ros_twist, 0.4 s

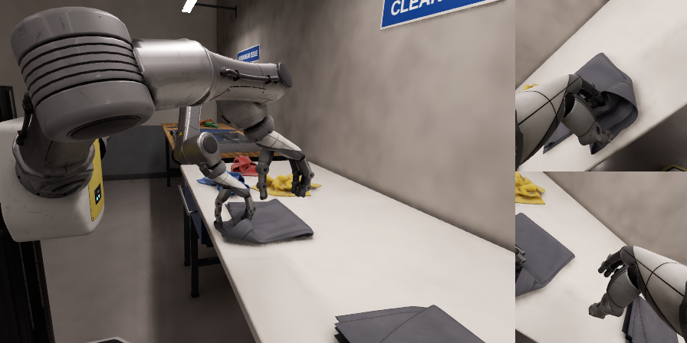R 540 -298 1012, 0 0 -100, 100 8 0, 69, tips 12 9 134, 25 94 135, 7 94 136, -12 94 132. L 487 -90 860, -11 1 -99, -99 8 11, 59, tips 12 -13 134, 25 -88 135, 7 -89 135, -11 -89 131. Base. Camera 259 -918 1227, 33 91 -24, 94 -33 3

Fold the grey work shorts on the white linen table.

right_twist: {linear: {x: 0.000, y: 0.000, z: 0.000}, angular: {x: 0.00, y: 0.00, z: 0.00}}
right_gripper: {position: 0.069}
right_thumb: {thumb_x: 0.000, thumb_y: 0.000, thumb_z: 0.000}
right_index: {index_x: 0.000, index_y: 0.000, index_z: 0.000}
right_middle: {middle_x: 0.000, middle_y: 0.000, middle_z: 0.000}
right_ring: {ring_x: 0.000, ring_y: 0.000, ring_z: 0.000}
left_twist: {linear: {x: -0.042, y: -0.019, z: 0.000}, angular: {x: 0.01, y: 0.15, z: -0.01}}
left_gripper: {position: 0.059}
left_thumb: {thumb_x: 0.000, thumb_y: 0.000, thumb_z: 0.000}
left_index: {index_x: 0.000, index_y: 0.000, index_z: 0.000}
left_middle: {middle_x: 0.000, middle_y: 0.000, middle_z: 0.000}
left_ring: {ring_x: 0.000, ring_y: 0.000, ring_z: 0.000}
cmd_vel: {linear: {x: 0.000, y: 0.000}, angular: {z: 0.000}}
